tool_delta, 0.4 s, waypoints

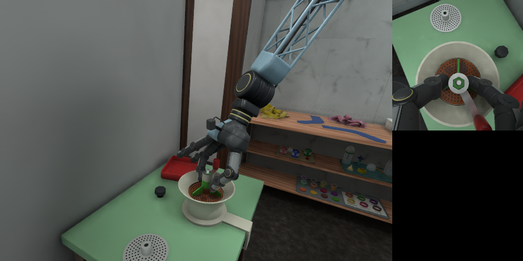R 54 311 489, -40 88 -27, -56 0 83, 28, tips 0 -27 176, 30 125 157, 0 24 178, -30 125 157. Base. Camera 1216, 2 33 94, 100 -6 0

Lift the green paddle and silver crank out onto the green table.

R500500500500500500480t500506499i500499501m500490498r500499501 B500500500
